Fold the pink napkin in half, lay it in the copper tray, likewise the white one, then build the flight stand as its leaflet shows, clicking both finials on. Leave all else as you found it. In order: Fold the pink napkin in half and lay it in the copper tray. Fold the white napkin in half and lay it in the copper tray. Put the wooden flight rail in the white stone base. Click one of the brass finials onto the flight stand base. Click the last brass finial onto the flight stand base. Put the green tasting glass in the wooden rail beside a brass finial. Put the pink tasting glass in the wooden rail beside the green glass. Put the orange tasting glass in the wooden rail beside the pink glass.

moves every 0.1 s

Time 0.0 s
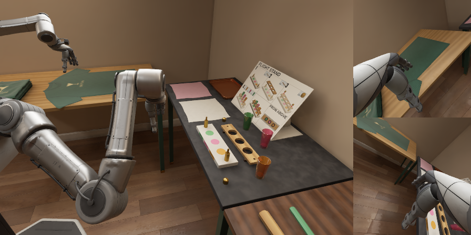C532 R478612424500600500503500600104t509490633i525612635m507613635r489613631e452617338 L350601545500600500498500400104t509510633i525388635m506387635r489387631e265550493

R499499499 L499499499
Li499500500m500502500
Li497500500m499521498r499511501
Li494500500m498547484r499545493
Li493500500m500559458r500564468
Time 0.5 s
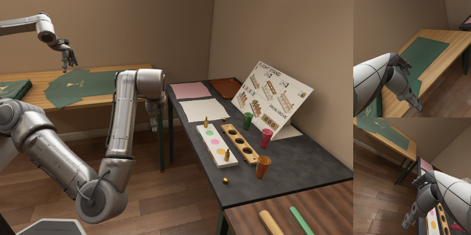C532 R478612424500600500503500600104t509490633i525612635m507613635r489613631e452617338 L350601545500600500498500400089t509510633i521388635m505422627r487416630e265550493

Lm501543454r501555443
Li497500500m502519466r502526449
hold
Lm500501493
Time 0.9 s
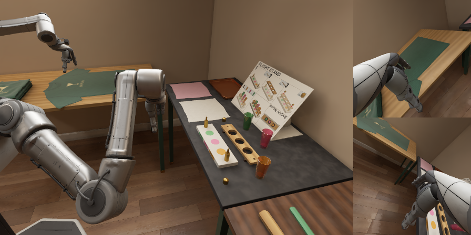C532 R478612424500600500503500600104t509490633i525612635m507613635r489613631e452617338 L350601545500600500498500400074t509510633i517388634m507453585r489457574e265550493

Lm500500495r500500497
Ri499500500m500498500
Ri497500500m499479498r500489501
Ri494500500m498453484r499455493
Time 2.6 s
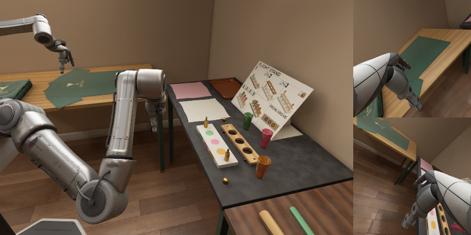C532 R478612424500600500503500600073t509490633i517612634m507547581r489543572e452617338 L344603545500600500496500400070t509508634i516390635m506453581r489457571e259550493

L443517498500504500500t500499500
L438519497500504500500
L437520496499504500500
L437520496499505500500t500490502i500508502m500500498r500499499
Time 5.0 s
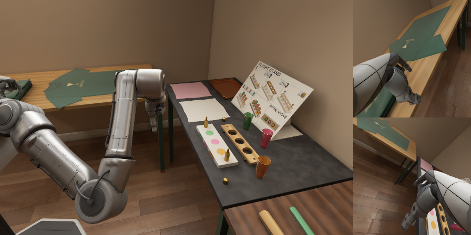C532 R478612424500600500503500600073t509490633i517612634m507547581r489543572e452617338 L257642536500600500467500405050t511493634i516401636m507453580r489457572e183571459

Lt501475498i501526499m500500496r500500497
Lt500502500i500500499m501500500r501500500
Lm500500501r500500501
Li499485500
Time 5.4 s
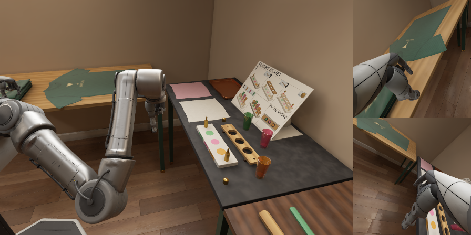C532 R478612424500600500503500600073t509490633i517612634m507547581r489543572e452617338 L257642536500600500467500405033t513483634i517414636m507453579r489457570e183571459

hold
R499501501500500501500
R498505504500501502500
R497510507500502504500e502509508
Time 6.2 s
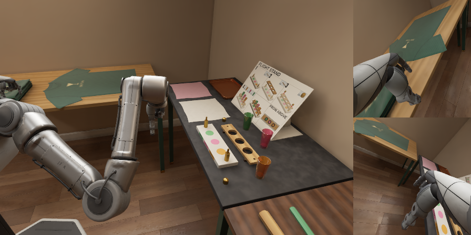C532 R475621431488599500506501600074t509490633i517612634m507547581r489543572e453624344 L257642536500600500467500405050t511494634i516404636m507453580r489457571e183571459

R486528529499503512500e503524524
R482530534499503513500e503527529
R477531539498503514500e502528533
R471532545497503514500e501529538
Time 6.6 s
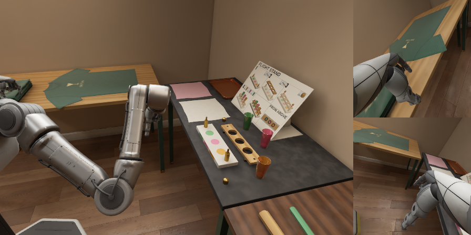C532 R468633445469595498510505599074t509490633i517612634m507547581r489543572e455634355 L257642536500600500467500405050t511494634i516404636m507453580r489457571e183571459

R464531550497502515500e500530543
R457528554497501516500e498531548
R449524558496500516500e497530554
R441519560495499515500e495527559
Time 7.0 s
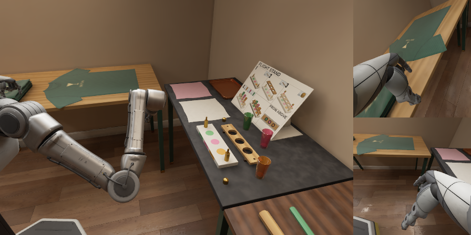C532 R450645467448585492509514599074t509490633i517612634m507547581r489543572e454646375 L257642536500600500467500405050t511494634i516404636m507453580r489457571e183571459

R433515561494497515500e492524564
R427509560494496513500e489520567
R420503559493496511500e486515571
R414497555492495509500e484510573
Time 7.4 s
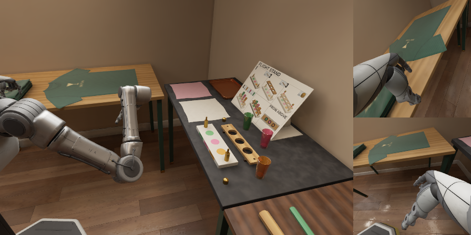C532 R420650492434572480500526597074t509490633i517612634m507547581r489543572e450654402 L257642536500600500467500405050t511494634i516404636m507453580r489457571e183571459

R408492550492494507500
R405488543492494504500
R403485536492494501500e476491575 L500499499
R403483528493494498500e473484573
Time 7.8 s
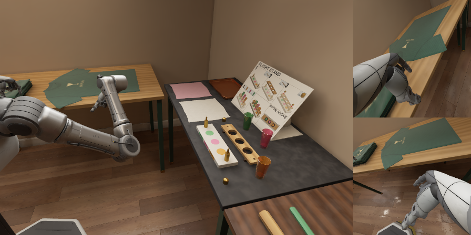C532 R381646510432564464488539592074t509490633i517612634m507547581r489543572e442653434 L257642536500600500467500405050t511494634i516404636m507453580r489457571e183571459

R405483519494494496500e471477571
R408483511495495493500e470472567
R413486504496497490500e468466564
R420488499498498488500e467461559
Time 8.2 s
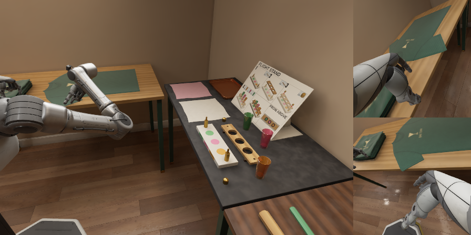C532 R344640515443567453486548586074t509490633i517612634m507547581r489543572e430641462 L257642536500600500467500405050t511494634i516404636m507453580r489457571e183571459

R427491495500499487500e466457553
R436495492501500485500e466454547
R445498491503501484500e466451542
R455501491506503484500e468451535
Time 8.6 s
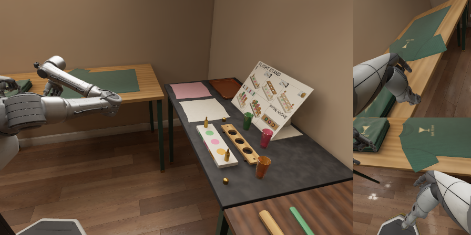C532 R317639513459578453495550586074t509490633i517612634m507547581r489543572e416622482 L257642536500600500467500405050t511494634i516404636m507453580r489457571e183571459

R463503492508504485500e469451529
R472504494509505485500e470450524
R480504497509505486500e472452519
R486504500510505487500e471453515
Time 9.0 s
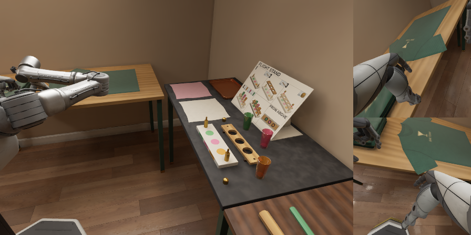C532 R305641511475590465511539591074t509490633i517612634m507547581r489543572e403601492 L257642536500600500467500405050t511494634i516404636m507453580r489457571e183571459

R492504503511505488500e473457511 L501499499
R496502505512506488500e475459508 Le501502502
R500501507512506490500e479463505
R503499508511505491500e479464502
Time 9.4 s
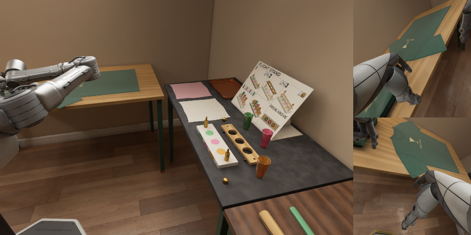C532 R303643513487597479522523595074t509490633i517612634m507547581r489543572e393584496 L257642536500600500467500405050t511494634i516404636m507453580r489457571e183571459

R504498508510504492500e483469501
R505497508509504494500e486476500
R505496507508504495500e487477499
R505498506507503496500e490484499
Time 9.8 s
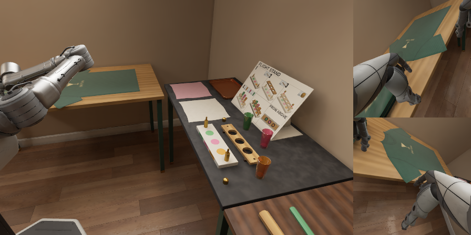C532 R305643518496600493530508595074t509490633i517612634m507547581r489543572e387573496 L257642536500600500467500405050t511494634i516404636m507453580r489457571e183571459

R504497504505502497500e492488499
R503498502503501498500e495494500
R502499500
R501499500501500500500
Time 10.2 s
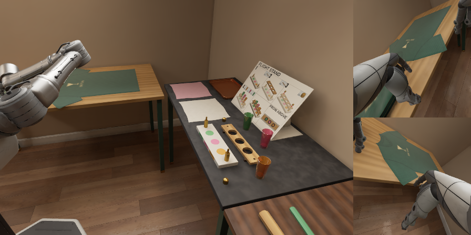C532 R306642520500600499533501595074t509490633i517612634m507547581r489543572e385569495 L257642536500600500467500405050t511494634i516404636m507453580r489457571e183570459

hold
R501499499
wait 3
R502498498
hold
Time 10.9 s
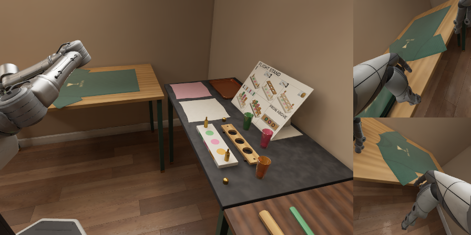C532 R306642520500600500532500595074t509490633i517612634m507547581r489543572e385569495 L257642536500600500467500405050t511494634i516404636m507453580r489457571e183570459

hold
hold
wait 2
B502500498
B506499495
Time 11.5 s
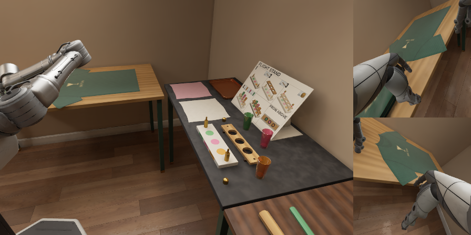C532 R307642520500600500533500594074t509490633i517612634m507547581r489543572e385569495 L257642536500600501467501406050t511494634i516404636m507453580r489457571e183570459

B510499491
B514498487
B519498482
B524497478
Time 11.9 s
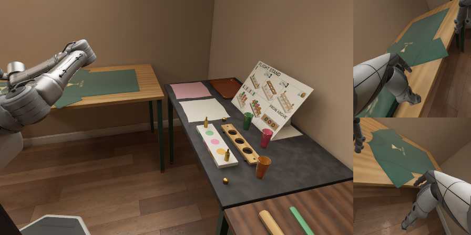C532 R314642527500600500537500593074t509490633i517612634m507547581r489543572e390569498 L265642545500600500463501407050t511494634i516404636m507453580r489457571e187571470

B528496474
R501499499 B532495470
B535495467
B539494463
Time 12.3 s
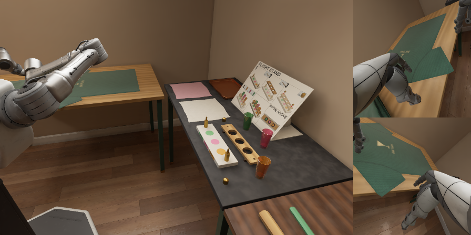C532 R329642540500600500545500589074t509490633i517612634m507547581r489543572e402569505 L282642563500600500455500411050t511494634i516404636m507453580r489457571e197571493

B543494460
B546493457
B548493455
B551492452
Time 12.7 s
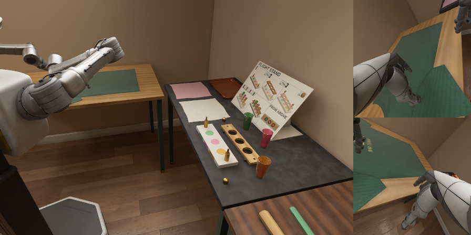C532 R353642557500600500556500583074t509490633i517612634m507547581r489543572e420569512 L309642585500600500444500417050t511494634i516404636m507453580r489457571e215571525

B554491450
B556491448
B557491447
B558491445
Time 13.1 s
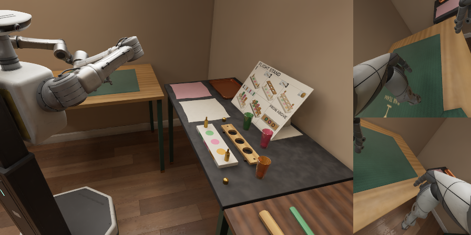C532 R380642571500600500566500575074t509490633i517612634m507547581r489543572e444569518 L340642604500600500434500425050t511494634i516404636m507453580r489457571e242570561

B559490444
B560490443
B560490443
B560490444
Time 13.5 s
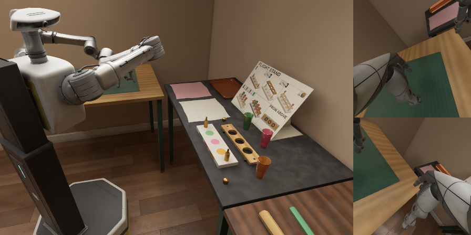C532 R420642583500600500579500562074t509490633i517612634m507547581r489543572e470569520 L387642624500600500421500438050t511494634i516404636m507453580r489457571e278570595

B560490444
B559490445
B558490445
B557491446
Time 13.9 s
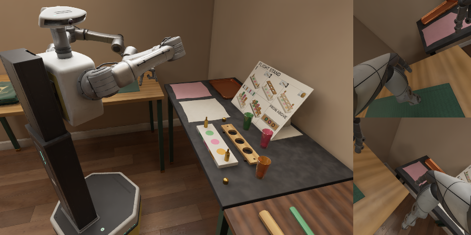C532 R456642589500600500587500549074t509490633i517612634m507547581r489543572e495569518 L430642634500600500413500452050t511494634i516404636m507453580r489457571e318570623

B555492448
B553492450
B551492453
B548492456
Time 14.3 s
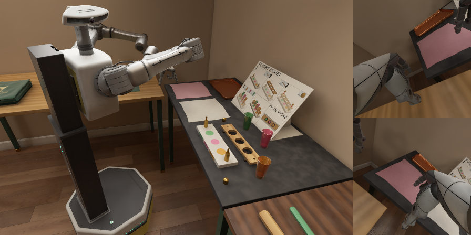C532 R489642588500600500593500536074t509490633i517612634m507547581r489543572e518569513 L469642637500600500407500464050t511494634i516404636m507453580r489457571e358570642

B545493458
B542494461
B538495464
B534495468
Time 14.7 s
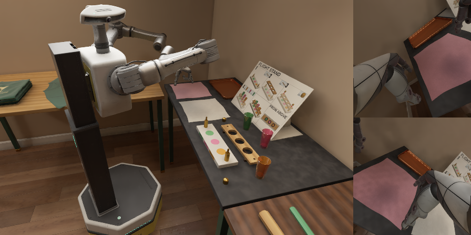C532 R514642585500600500597500525074t509490633i517612634m507547581r489543572e535569507 L500642635500600500403500475050t511494634i516404636m507453580r489457571e391570653

B531495471
B527496475
B522497479
B518498483
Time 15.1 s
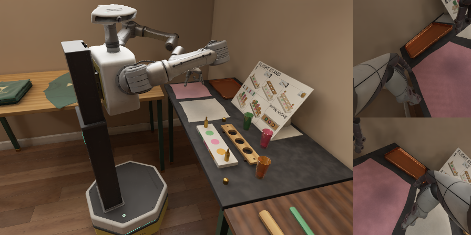C532 R530642581500600500598500519074t509490633i517612634m507547581r489543572e546569501 L519642632500600500402500482050t511494634i516404636m507453580r489457571e413570658

B514498487
B509499491
B504500496
hold
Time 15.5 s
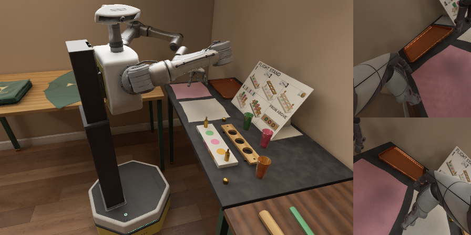C532 R534642580500600500599500517074t509490633i517612634m507547581r489543572e550569499 L525642631500600500401500484050t511494634i516404636m507453580r489457571e421570660

hold
hold
hold
hold
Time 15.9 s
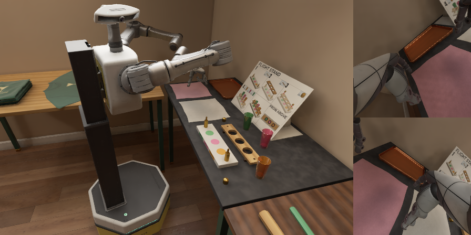C532 R534642580500600500599500517074t509490633i517612634m507547581r489543572e550569499 L524642632500600500401500484050t511494634i516404636m507453580r489457571e421570660

hold
hold
hold
hold
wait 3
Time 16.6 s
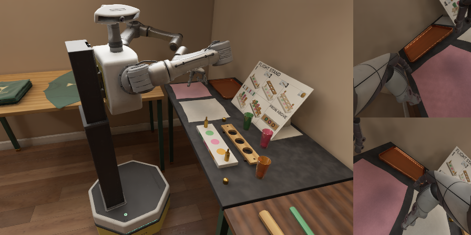C532 R534642580500600500599500517074t509490633i517612634m507547581r489543572e550569499 L524642632500600500401500484050t511494634i516404636m507453580r489457571e421570660

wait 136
Rt500501500i499497501
R499502499i499499501 L499502499
R500507500t501503501i500495502 L499506500
R500513502500499500500t500504501i500494501 L499513501
R501518503t500511502i500487502m500500498r500500498 L499518502500499500500
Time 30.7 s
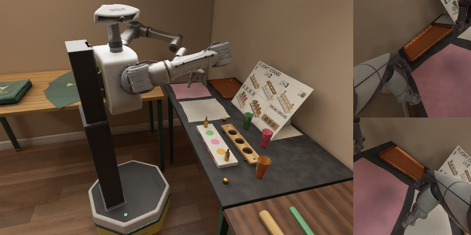C532 R534645581500600500599500517068t509493634i516607636m507547581r489543572e550571500 L524645632500600500401500484050t511494634i516404636m507453580r489457571e421572660

R501521503t501503500i500498500m500500499r500500499 L498521502
R501523504501499500500t501504499i500498499r500500501 L498522502500499500500
R500523504t500500499i500499499m500500501r500500501 L498523502
R501523504t501503500e498515507 L498523503501499500500
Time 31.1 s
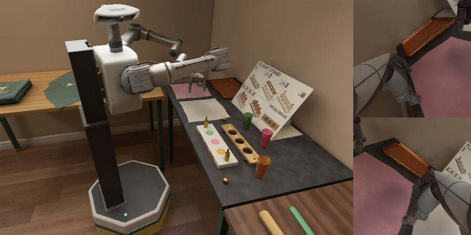C532 R534654583500600500598500518059t510499634i516601635m507547580r489543572e550578502 L524654633500600500402500482050t511494634i516404636m507453580r489457571e422576660

R501520503500499499500t501505500i500496500 L498520502501499500500
R500518502i500496500 L499517501
R500513500t501504500 L500513500
R500509499t500504500i500495500 L499510500500499500500
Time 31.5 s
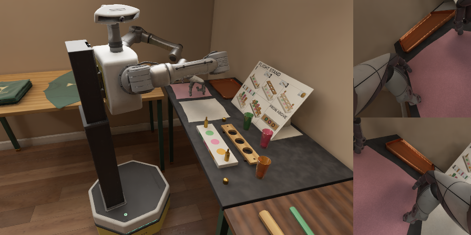C532 R535662584500600499598500519052t511504634i516597635m507547580r489543571e549582504 L524662635500600500402500481050t511494634i516404636m507453580r489457571e423580661

R500506499t500512500i500487500m500500497r500500497 L499505499
R500506499t500502500i500498500m500501500r501500500 L499506499t500496500i501504500
Rt500507500i500493500m500500499r500500499 Lt500491500i500511500m500500497r500500497
R500506499t501510500i501491500m500500497r500501497 Lt501485500i501516500
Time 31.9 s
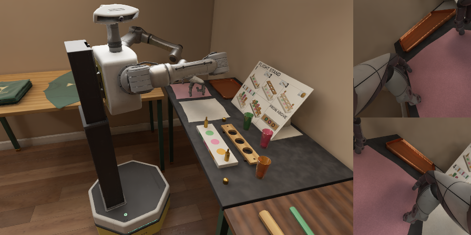C532 R535662584500600500598500519051t511504634i516594635m507547579r490543570e549583504 L524662635500600500402500481049t511494634i516404635m507453579r489457571e424580661

Rt501508500i501493500r500500497 Lt501487500i501513500m500500496r500500497
Rt501507500i501495500r500500497 Lt501491500i501510500m500500497r500500497
Rt500506500m500500497r500501498 Lt500494500i501507500m500500497r500500497
Rt501508501i501494501m500500498 Lt500494500i500505500m500500497
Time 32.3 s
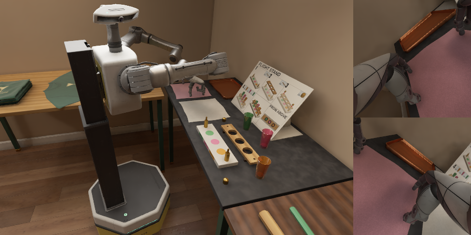C532 R535663584500600500598500519051t511504633i516594635m507547575r489544567e549583504 L524662635500600500402501481046t512492634i516407635m507453575r489457567e424580661

R501504499t501508501 L499504499t500496500i500504500m501500500r501500500
R501503499t501510501i501491501 L500503499t500498500m500500506r500500505
R502503499t501520500i501483499 L502503500t500488500i501513500m500500504r500500503
R503503499t503533497i503470496m500500499r500500499 L502502500t501477498i502524498m500500499r500499500
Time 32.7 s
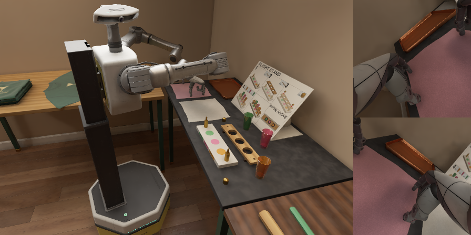C532 R535662585501600500598499519047t511506634i516591636m507547574r489545566e549583504 L524662635501600500402501481045t512492634i516409635m507453578r489457569e424580660

R503503499t504548490i505456489m500501497r500500497 L502502500t503462493i504537492r500500497
R503503500t504545488i504465488m500500497 Lt503461490i504538489r500500497
R504503500t498489501i497523504m500500508r500499506 L503502499t502473493i502522493m500500497r500500497
R502500499t496481505i496525507r500498507 L503499499t496520505i497477507m500500506r500500505
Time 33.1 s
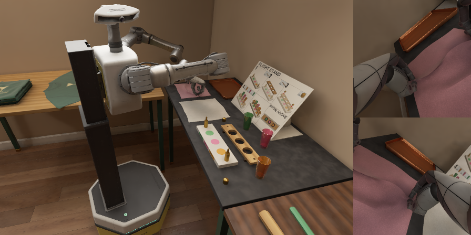C532 R537663585500600500598500519000t517539630i519558630m507547573r489545564e549583504 L525663635500600500402500481000t517460629i519443629m507453574r489456566e425581660

R502500499t496474505i497529506r500499506 L502499499t495529505i497467507
R502502498i498514502m500500502r500500503 L502500500t495525505i497474506
R502503499t497480501i499512501 L502502500t496522502i498483502
R501504499t497484500i499502500 L502503500t497520499i499495500
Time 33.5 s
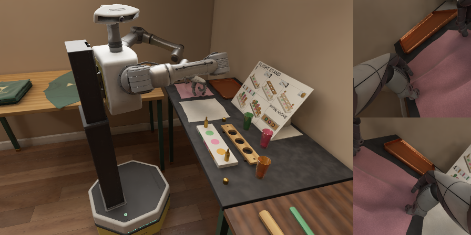C532 R538662585500600500598500519023t514525634i516582635m507547580r489543571e550583503 L526662635500600500402500481027t514478635i516419636m507453580r489456571e426581660

R501504498t499493500i500501500 Lt498510499i500500499
R501504498t500503500i501494500 L500503500t500500499i500503500
R502503498t501517497i502482496m500500497r500500497 L501503500t502490500i501504500
R503503499t502530492i504470491 L502502500t502489500i500504500
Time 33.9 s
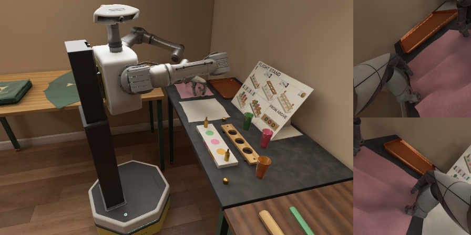C532 R538662585500600500598499519022t514523634i516576635m507547580r489544571e550583503 L527662635501600500402501481034t513486634i516419635m507453580r489456571e426581660

Rt504539487i505464486m500500496r500500497 L502503500t502489500i500505500
R504502500t502526491i503481493m500500497r500500497 L503503500t501484498i502516497m500500498r500500498
R503500499t497483505i497520506m500500502r500500503 L502503500t503467492i504531490m500500496r500500497
R503501499t497486505i495517506m500500504 L501503500t505455483i507544480r500500497
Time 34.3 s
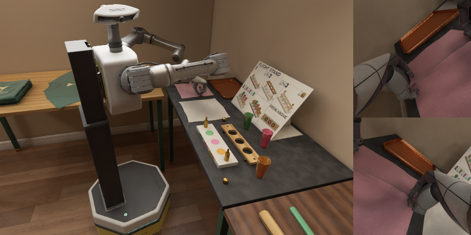C532 R540663586500600500598500519000t517541630i520558631m507547576r489544568e550584503 L528662636500600500402500481015t514475633i518435632m507453578r489456570e427581660

R503501499t498494503i497510504m500500503r500500502 L503502500t505458483i506533483m500500496r500500497
R502502498t499503500i500496500m500500497r500500497 L503499499t502473488i504522490m500500497r500500497
R502503498t501517494i503482493 L502499499t502474489i504520491m500500497r500500497
R502503498t503531486i505469485r500500497 L502499500t503471487i504520489m500500497r500500497
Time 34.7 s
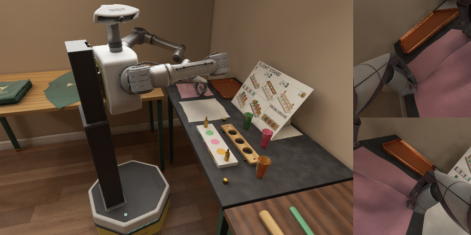C532 R541662586500600500598500519003t516537633i517566634m507547577r489544569e550583503 L529663636500600500402500481000t517462631i520449629m507453574r489456567e428582660

R504502498t503532484i505472485m500500497r500500497 L503500500t503469486i504520488m500500497r500499497
R504501499t502523489i503482491m500500497r500500497 L504500500t503468486m500500497r500499497
R503501499t501522490i502483492m500500497r500500497 L503500499t503468485m500500497r500499497
R503500499t502525487i503479489m500500497r500501497 L502501499t503469485i504520487m500500497
